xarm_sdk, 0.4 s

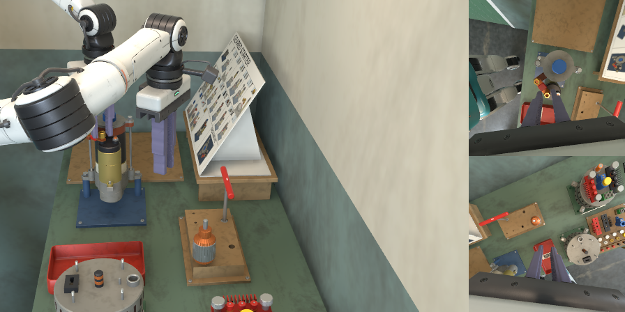R 411 -346 290, 0 0 -100, -82 -57 0, 19. L 404 -61 238, 0 0 -100, 99 -13 0, 23. Base. Camera -68 -1226 846, 52 71 -47, 82 -56 7
right.set_servo_cartesian([410.8, -346.4, 289.6, -180.0, 0.0, -55.2])
right.set_gripper_position(126)
left.set_servo_cartesian([403.8, -60.9, 238.4, -179.8, -0.3, 82.6])
left.set_gripper_position(153)
base.move(0.0, 0.0, 0.0)

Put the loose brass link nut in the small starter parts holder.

right.set_servo_cartesian([410.8, -346.2, 289.6, -180.0, 0.0, -55.2])
left.set_servo_cartesian([403.9, -61.0, 238.7, -179.8, -0.2, 29.3])
base.move(-0.2, 0.0, 0.0)
